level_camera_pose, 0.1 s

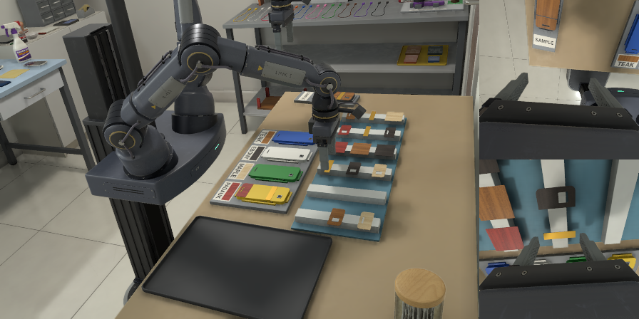R 149 659 1096, 0 100 0, -38 0 -93, 72. L 90 484 1592, 0 100 0, -38 0 -92, 110. Base. Camera 712, -7 50 86, 99 14 0
R537665524500600500462500407072 L523621648500600500462500408110 B500500500

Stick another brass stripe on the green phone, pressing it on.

R538667524500600500462500407072
